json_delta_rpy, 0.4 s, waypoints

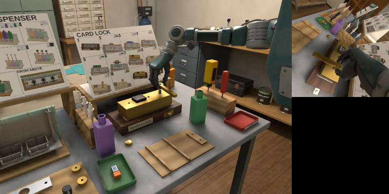R 613 3 947, 0 0 -100, -7 100 0, 19, tips 16 29 124, 24 63 125, 6 64 125, -9 41 61, -21 40 55. Camera -85 472 1288, 78 -44 -44, -50 -87 -1

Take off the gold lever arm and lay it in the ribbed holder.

{"arm": {"position": {"x": -4.6, "y": 0.4, "z": 2.0}, "rotation": {"roll": 0.0, "pitch": 0.1, "yaw": 0.0}, "grip": 0.05, "thumb": {"thumb_x": 3.1, "thumb_y": 32.1, "thumb_z": -14.0}, "index": {"index_x": -3.1, "index_y": -15.9, "index_z": -6.0}, "middle": {"middle_x": -0.1, "middle_y": -17.0, "middle_z": -8.0}, "ring": {"ring_x": -0.8, "ring_y": 0.5, "ring_z": -3.5}, "little": {"little_x": -0.2, "little_y": 0.9, "little_z": -2.6}}}
